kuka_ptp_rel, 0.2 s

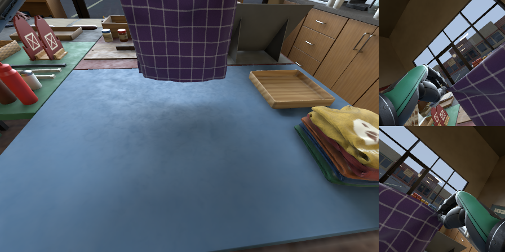R joints 113 41 -66 85 27 -50 53, 760 -186 425, 82 2 -57, 57 2 82, 0, tips 14 43 123, 21 53 125, 4 52 125, -13 47 122, -28 49 110. L joints 100 22 -51 83 2 -69 54, 763 131 395, 81 14 -58, -56 -12 -82, 0, tips 15 -46 122, 22 -56 125, 4 -53 123, -12 -52 122, -28 -53 109. Torso joints 141. Base. Head -6 30. Camera 205 -10 379, 70 -9 -71, -10 -99 3

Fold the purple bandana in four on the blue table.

R: PTP_REL {A1 -0.29, A2 -1.91, A3 -0.77, A4 -4.50, A5 -1.23, A6 3.51, A7 -0.06}
R: GRIP(0.1)
L: PTP_REL {A1 0.63, A2 -2.66, A3 -1.24, A4 -5.58, A5 -2.69, A6 1.95, A7 1.60}
L: GRIP(0.6)
SET_torso({t1 -1.7})
